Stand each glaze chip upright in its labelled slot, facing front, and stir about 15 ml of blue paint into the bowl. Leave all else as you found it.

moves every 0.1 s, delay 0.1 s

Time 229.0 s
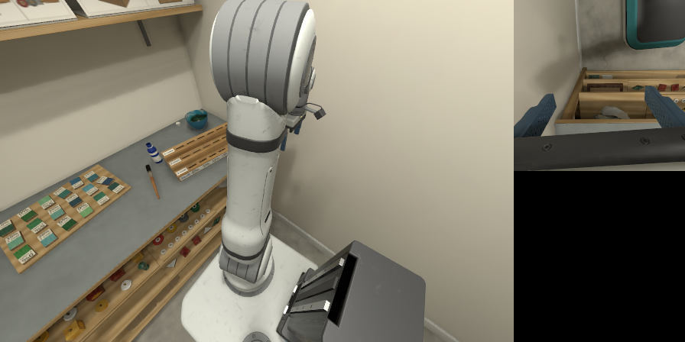C550 R531614382500600500443500418110e500518303

hold
R500497500
R500490500e500491500
R500482500e500482500
R500476500e500476500
R500476500e500477500
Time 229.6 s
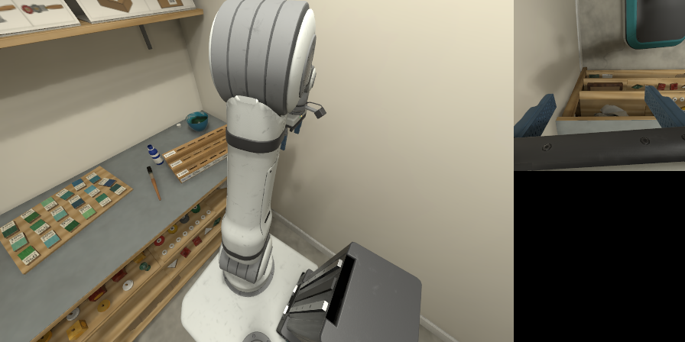C550 R531613382500600500443500418110e500519303

R500479500e500478500
R500487500e501483501
R500495500
hold
hold
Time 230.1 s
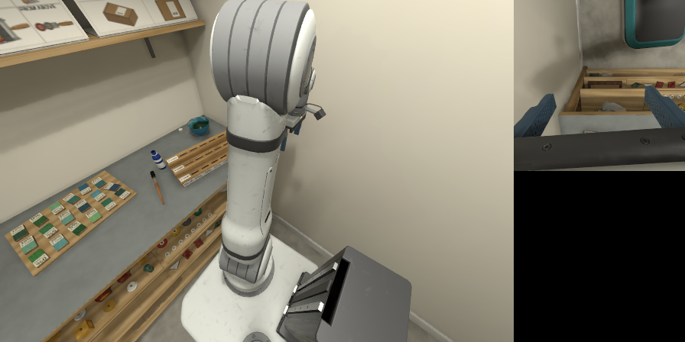C550 R531614382500600500443500418110e500518303

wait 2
B500500502
B500500507
B500500517
B500500531
R499500500 B500500544
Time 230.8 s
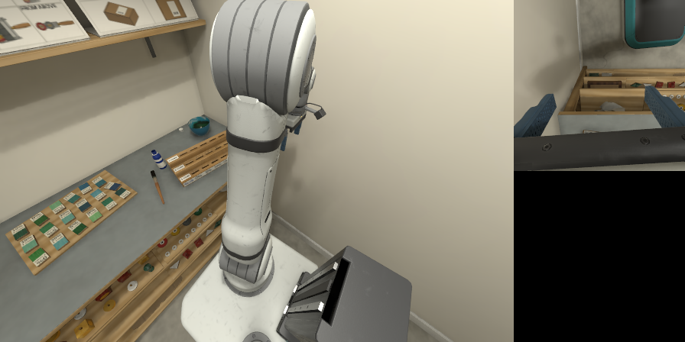C550 R531614382500600500443500418110e500518303

R499500500 B500500556
R499500500 B499500568
B499500579
R499500500 B500499591
B500499600
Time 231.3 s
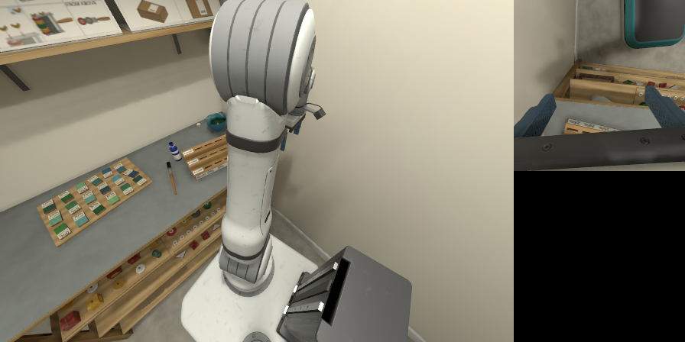C550 R531614382500600500443500418110e500518303

B500498608
R500500501500499500500 B498497615
B501499620
B500499621
B499495619
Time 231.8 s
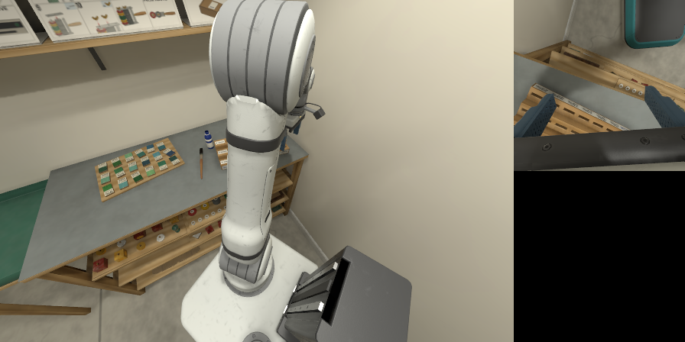C550 R530614382500600500444500417110e500518303

B499497618
B503501611
B501497608
B499493599
B502499588
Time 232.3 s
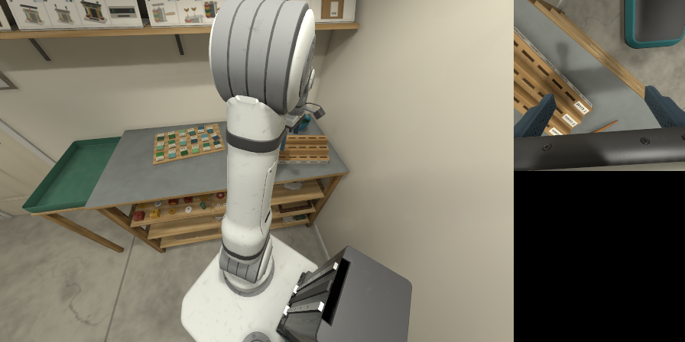C550 R531613383501600500444501417110e503518303

B503500585
B501495575
R510502502 B502497570
B502499561
B500496552
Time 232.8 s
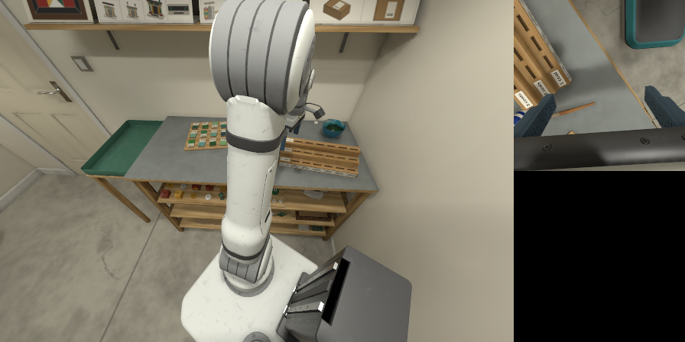C551 R530614382499600500444499417110e498518302

R504501500 B500496541
B502498527
R496499499500501500500 B504497517
B509497511
R504501501 B519497509
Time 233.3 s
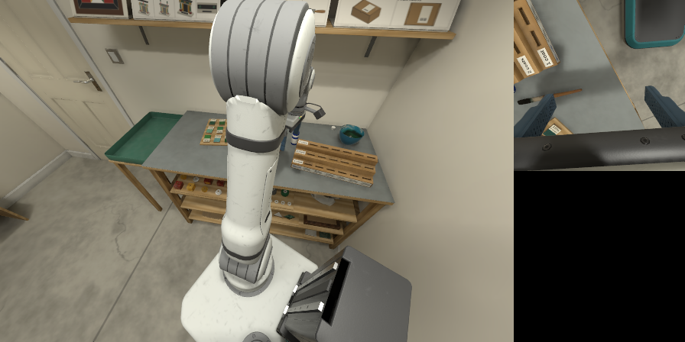C550 R531614382500600500443500418110e501518303

R500500500 B529497508
B539498510
B546498511
B550499512
B552499512
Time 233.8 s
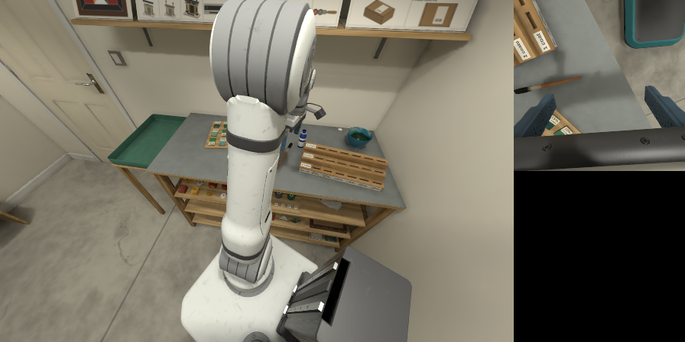C550 R531614382500600500443500418110e500518303

B552500512
B548500512
B542500512
B533501512
B522501512
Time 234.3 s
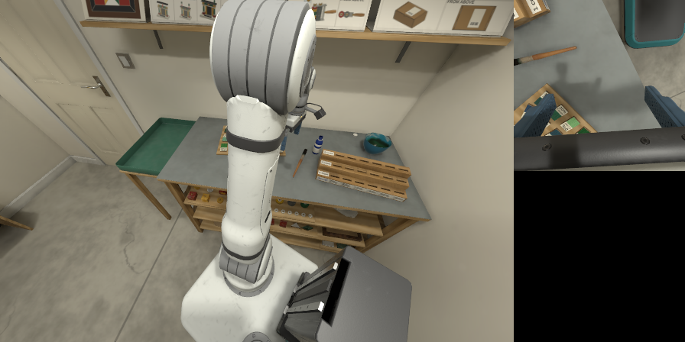C550 R531614382500600500443500418110e501518303

B511501512
B504501507
B500501497
B499502484
B499502469
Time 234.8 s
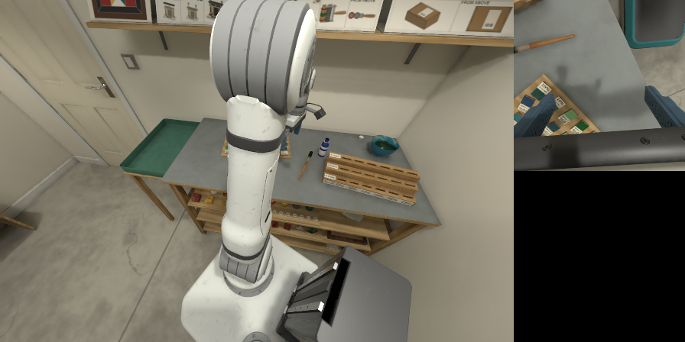C550 R531614382500600500443500418110e500518303

R501500500 B500502453
B500502440
R501500500 B500502427
B500502416
B500502405
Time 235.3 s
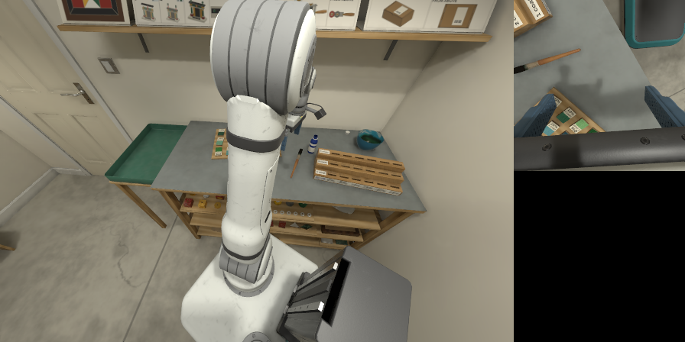C550 R531614382500600500443500418110e501518303

B501502397
B500503390
R501499499 B501503383
R501500499500501500500 B501503378
R501501501 B500504377
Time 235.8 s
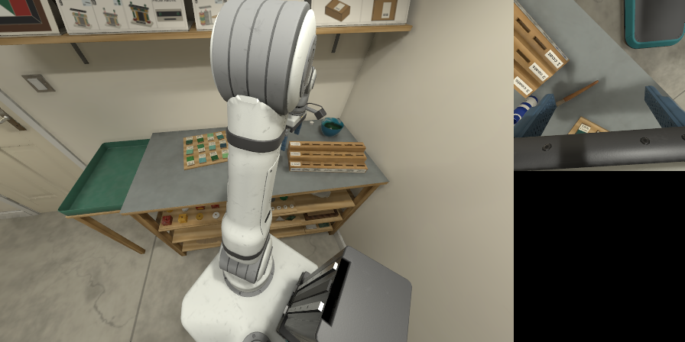C550 R531613382500600500443500418110e501518303

B499505375
B501503377
B504501378
B501507385
B500508391
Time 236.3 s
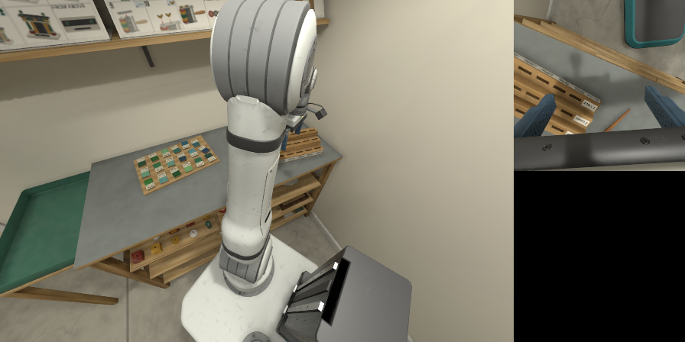C551 R532614381500600499442499418110e501518301

B503503401
R498504508 B503505408
B501510418
B503508423
R499500502 B504506429
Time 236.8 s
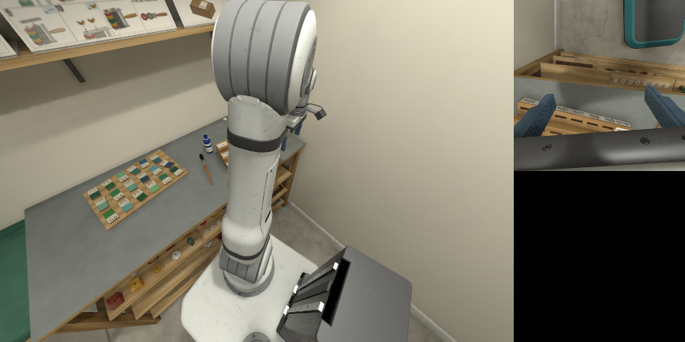C550 R532614382500600500442499418110e501518304

B502510441
B501510450
R500498496501499500500 B503508461
B502509472
hold
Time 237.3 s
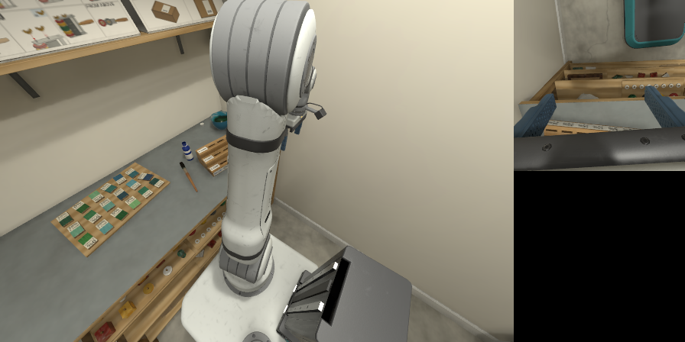C550 R531614382500600500442500418110e500518303

R500498497
hold
hold
hold
R500499499
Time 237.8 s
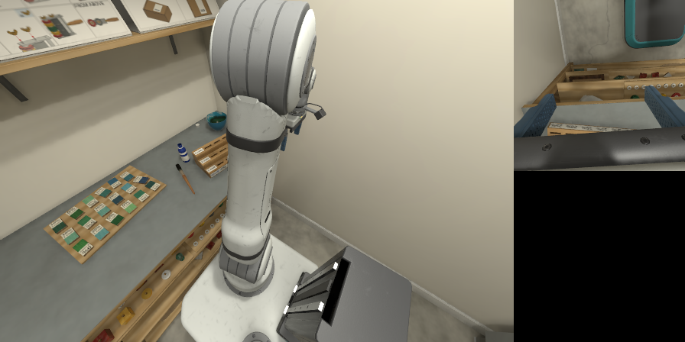C551 R531614382500600500443500418110e501518302

hold
hold
hold
hold
B501500500
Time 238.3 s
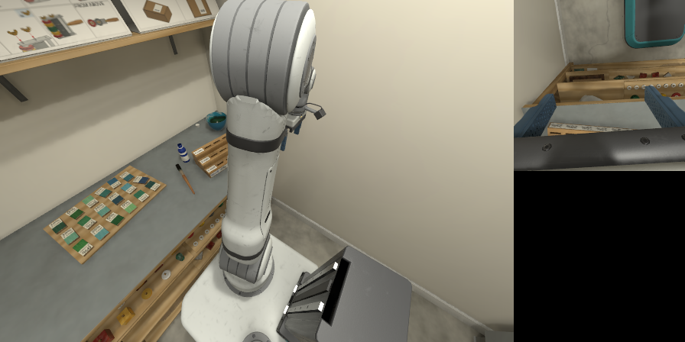C550 R531614382500600500443500418110e501518303

B507500500
B518500500
B529500500
B535500499
B533499498
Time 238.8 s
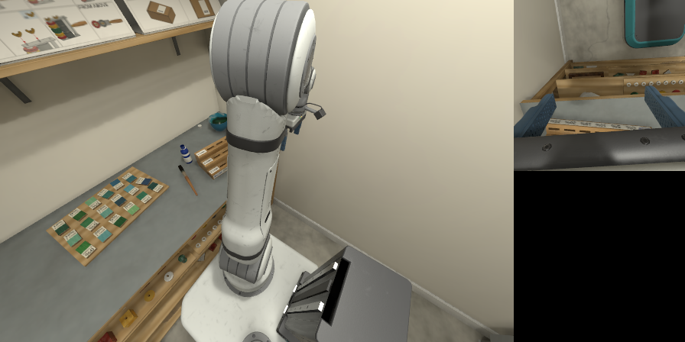C550 R531614382500600500443500418110e500518303

B524499498
B512499497
hold
hold
hold
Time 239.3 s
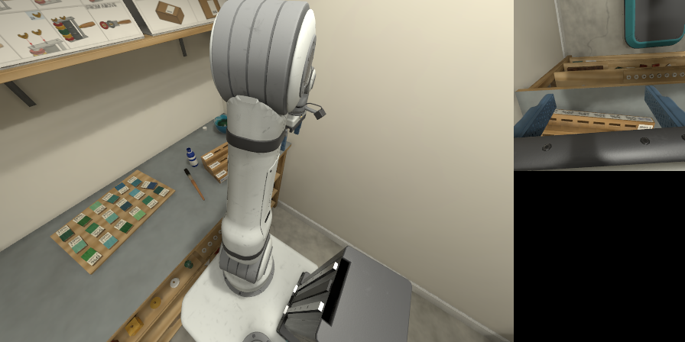C550 R531614382500600500443500418110e500518303

hold
hold
R500500500500500500460 B500500500
R495501500500500500460
R488503499500500500460
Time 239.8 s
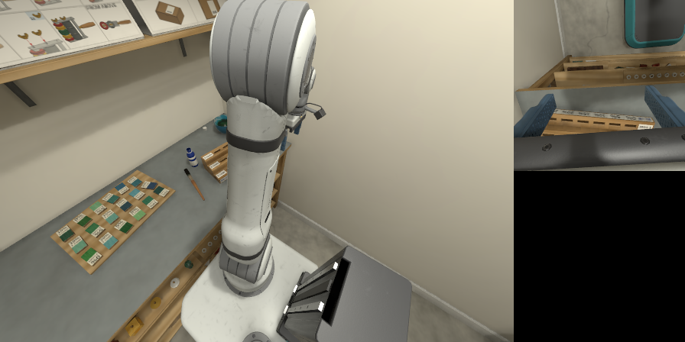C550 R531614382500600500443500418110e500518303

R474507497501499501500
R459512495501498502460
R443517494501498503460
R434520493501498503500
R429522492502497504500
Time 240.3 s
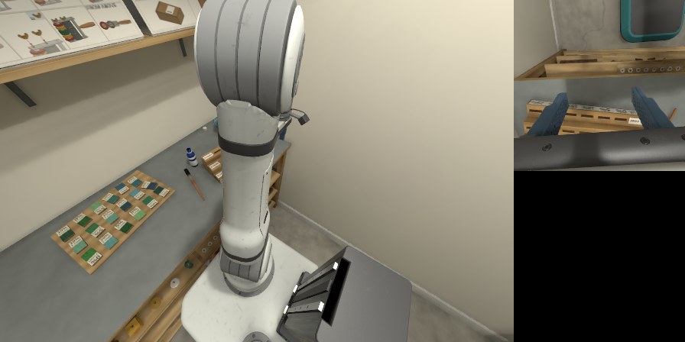C550 R515619381498600501444500417073e497517300

R428522491502497504500
R427522492502497504500
R427522492502498504500
R427523492501498504500
R428523492501497504500
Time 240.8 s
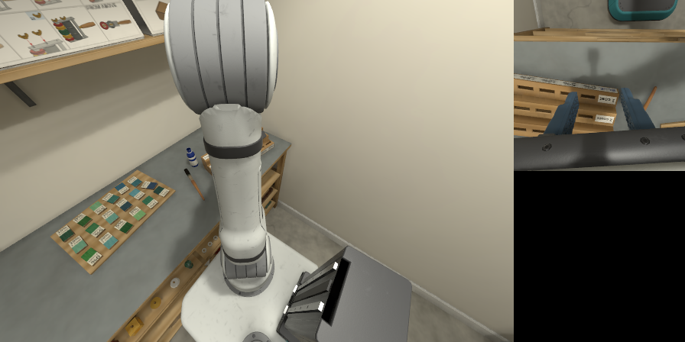C550 R479630376493600504448500414051e490517299

R428524492502497504500
R428524492502497505500
R427524492502498505500
R427524492502498504500
R427525492502497504500
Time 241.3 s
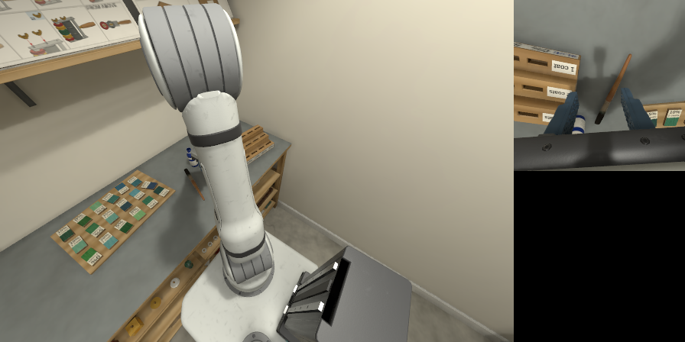C550 R442642372487599506452499412051e479520308

R428525492502497504500
R429526493502497504500
R429527493502498504500
R430529493502498504500
R434529493502498504500
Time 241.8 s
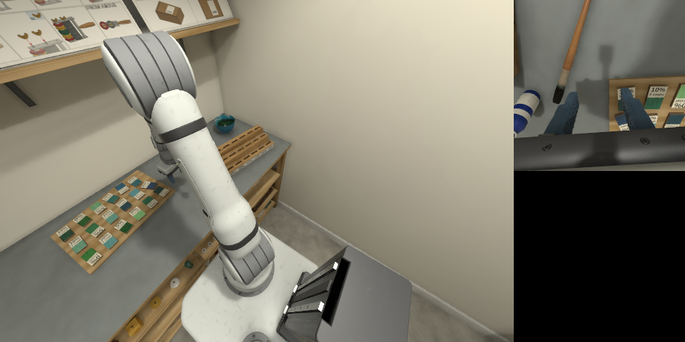C550 R406655368482598509456500410051e459528317

R449526494501498503500
R466522496501498502500
R484515499
R494509500
R499504501500500501500
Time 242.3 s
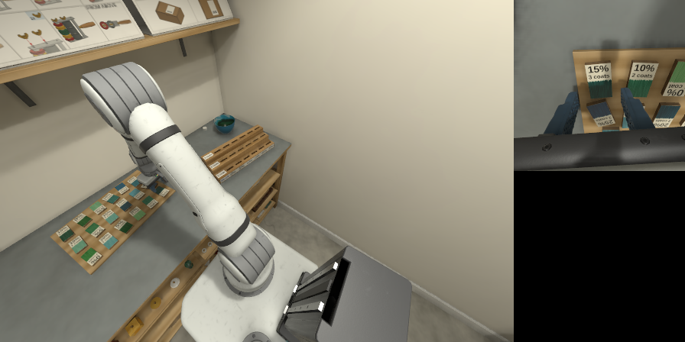C550 R384667365478597510459500409051e442539321

hold
hold
hold
R500506500
R500513500
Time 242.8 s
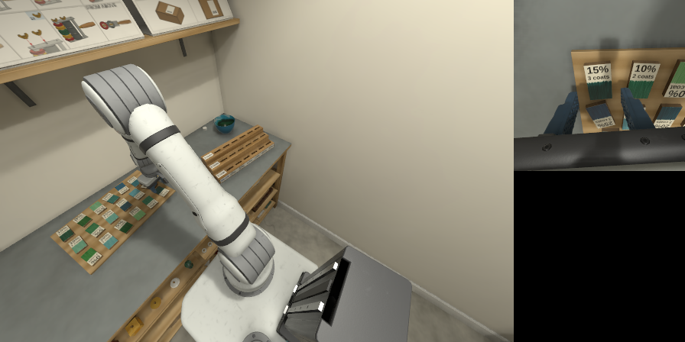C550 R384669366477597510459500409051e442539322

R501520500500500501500
R502521500
R502521499500499501500
R501518499
R501514500
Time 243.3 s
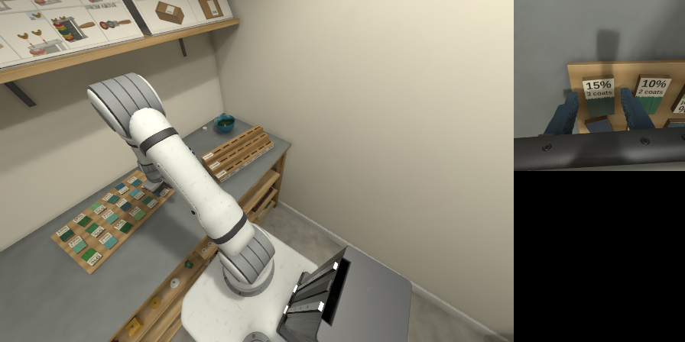C550 R384679365476597510460499408051e438544326

R500509500
hold
hold
hold
hold
R500500500500500500460
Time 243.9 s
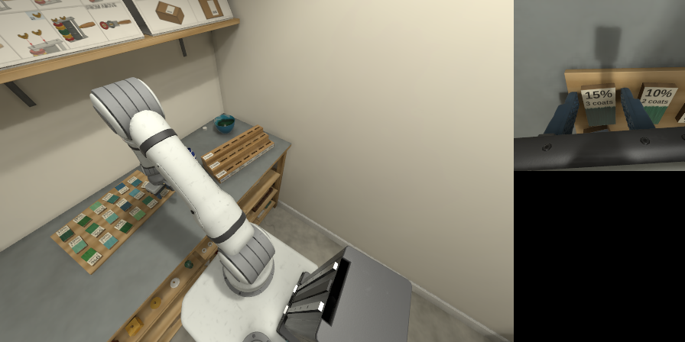C550 R384682365476597510460499408051e436547327

R500500500500500500460
R501500500500500500460
R501500500500500500460
R500500500500500500490
R500500500500500500490
R500499500500500500490
R500496500
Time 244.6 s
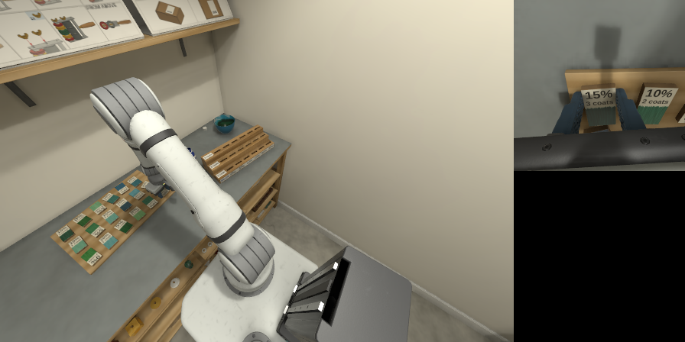C550 R384682366476597510460499408039e436547327

R500490500
R502477502501502501500
R506465505500507503500
R516454514497517507500
R526449523493528510500
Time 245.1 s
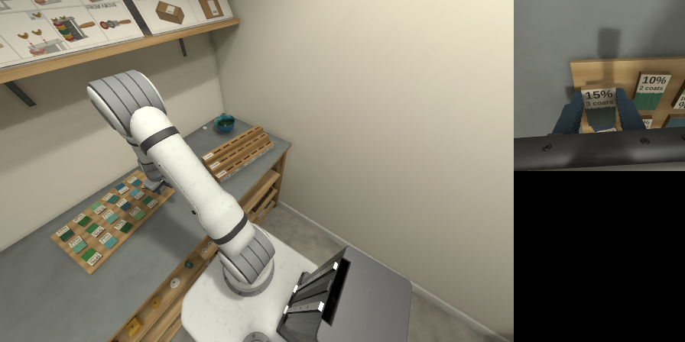C550 R385674366475596512456499410039e441541324

R536451532488537512500
R541456537485543513500
R544463540482546515500
R546468542480547516500
R547472543480546518500
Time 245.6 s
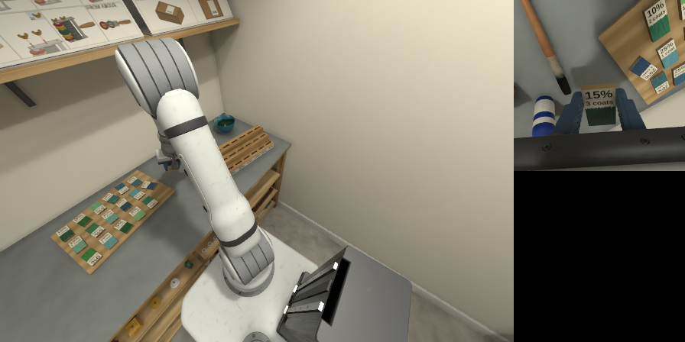C550 R403650382462592512414470458039e462530322

R547475543480545520500
R547479542479545522500
R547480543479544523500
R548482545479543525500
R549484545479541527500
